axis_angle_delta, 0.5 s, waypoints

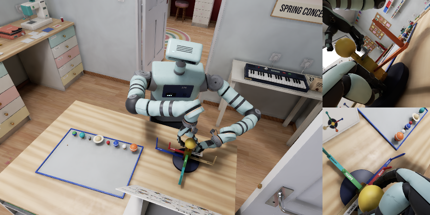R 556 7 152, 22 53 -82, -31 -76 -58, 58, tips 13 4 105, 20 75 106, 6 74 106. L 536 60 28, 22 -51 -83, -32 77 -55, 0, tips 12 -40 101, 20 -41 105, 4 -41 104. Base. Camera 1120 -212 888, -74 9 -67, 6 100 7

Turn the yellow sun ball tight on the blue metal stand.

right position: 0.1 0.0 -0.1; rotation: 0.08 0.00 -1.00 1.4; gripper: 4.9; thumb: 0.0 0.4 0.0; index: 0.0 -0.4 0.0; middle: 0.0 -0.6 0.0
left position: 0.1 -0.1 -0.8; rotation: 0.63 0.78 -0.06 0.7; gripper: 0.1; thumb: 0.2 -1.2 -0.5; index: -0.2 0.7 -0.3; middle: 0.0 0.7 -0.3
base: 0.0 0.1 0.0
